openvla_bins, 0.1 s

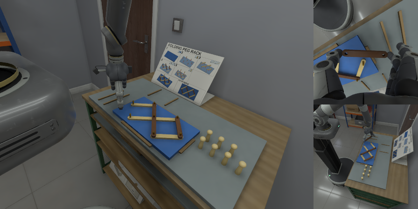R -185 -44 754, -7 82 58, -24 -57 78, 130, tips 0 -80 176, 30 94 176, 0 74 178, -30 103 173. Base. Camera 493, 6 -83 -56

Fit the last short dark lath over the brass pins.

140 133 123 126 139 135 194 128 128 128 128 128 128 128 128 128 128 128 128 128 128 128
